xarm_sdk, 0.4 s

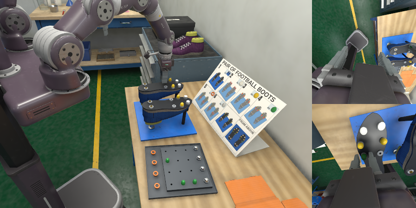R 554 -158 179, 1 0 -100, -57 -82 0, 29. L 370 138 391, 0 0 -100, 57 -82 0, 94. Base. Camera -140 -749 724, 58 53 -62, 69 -72 3
right.set_servo_cartesian([554.3, -157.8, 178.8, -179.7, -0.4, -35.1])
right.set_gripper_position(265)
left.set_servo_cartesian([369.8, 138.4, 390.9, 180.0, 0.0, 34.9])
left.set_gripper_position(850)
base.move(0.0, 0.0, 0.0)

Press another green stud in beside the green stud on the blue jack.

right.set_servo_cartesian([543.1, -169.4, 204.5, -179.7, -0.3, -35.1])
left.set_servo_cartesian([370.7, 138.3, 390.5, 180.0, 0.1, 34.9])
base.move(0.1, 0.0, 0.0)
